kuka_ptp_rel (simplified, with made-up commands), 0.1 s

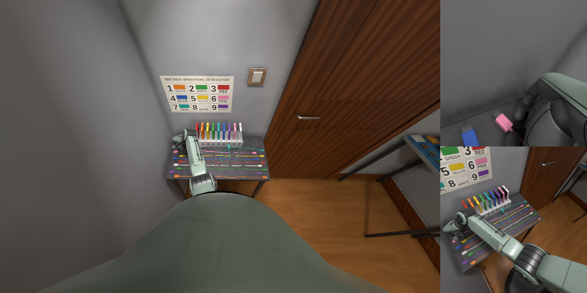R joints -18 31 56 25 -60 -23, 668 307 778, -20 15 -97, 78 63 -6, 10, tips 22 36 128, 24 78 130, 8 52 87, -13 49 77. Torso joints 674. Base. Camera 102 1 1644, 58 1 -82, 2 -100 0

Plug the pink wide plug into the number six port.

PTP_REL {A1 -0.16, A2 -0.69, A3 0.70, A4 -0.25, A5 1.24, A6 1.34}
GRIP(10.8)
SET_middle({middle_x 0.0, middle_y -0.5, middle_z 1.3})
